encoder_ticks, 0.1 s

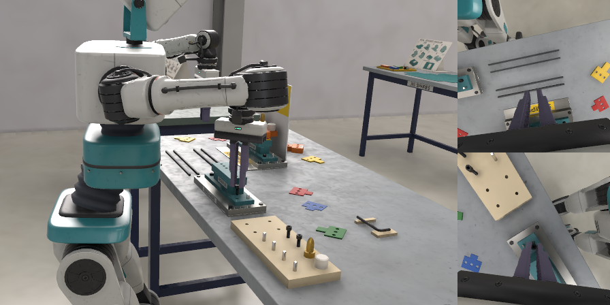R joints 100 28 -99 121 -84 82 -151, 341 -72 78, 0 0 -100, -89 45 0, 12. L joints 111 91 -93 129 -79 104 -130, 301 380 152, 0 0 -100, -17 98 0, 17. Torso joints 366. Base. Camera 88 -1388 546, 16 95 -28, 99 -15 5
3191,2367,918,3423,1088,2978,325,12,3311,3078,989,3519,1153,3230,570,17,366,0,0,2048

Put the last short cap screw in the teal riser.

3180,2367,919,3421,1077,2978,215,0,3311,3078,988,3519,1153,3230,570,17,366,0,0,2048
